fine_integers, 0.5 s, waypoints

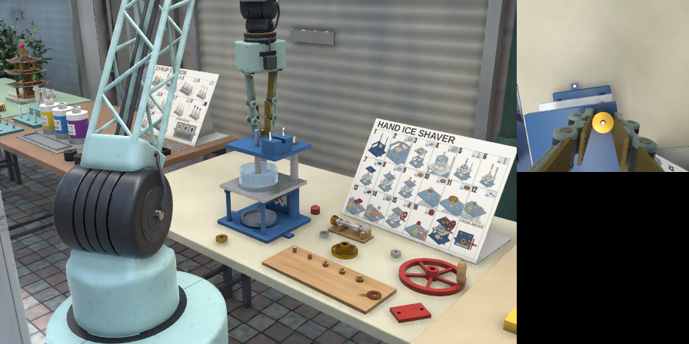R 365 -698 267, 0 0 -100, -28 -96 0, 30. Base. Camera -679 415 686, 65 -68 -35, -73 -68 -3
36457,-69844,26666,31054,-4514,11,3043,0,0,0

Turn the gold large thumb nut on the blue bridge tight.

36448,-69841,26654,27969,-14231,-17,4580,-16,-1,0
